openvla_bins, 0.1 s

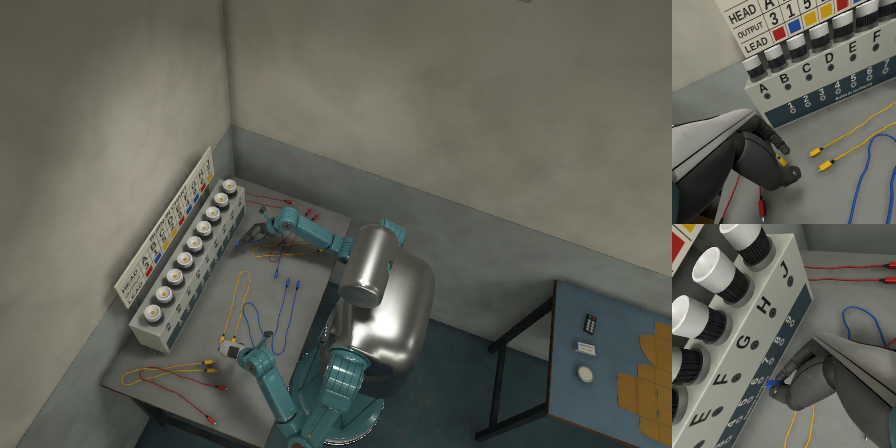R -359 67 1793, -79 61 -4, -21 -21 95, 1, tips 16 35 124, 16 56 125, 7 45 63. L -345 419 1586, -12 24 96, 97 24 6, 12, tips 15 -28 124, 15 -66 125, 6 -44 74. Base. Camera 1726, 14 -54 -83

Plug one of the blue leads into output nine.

124 129 133 123 132 133 1 128 128 128 128 128 128 128 128 128 128 128 128 128 128 128 32 128 128 128 128 128 128 128 128 128 128 128 128
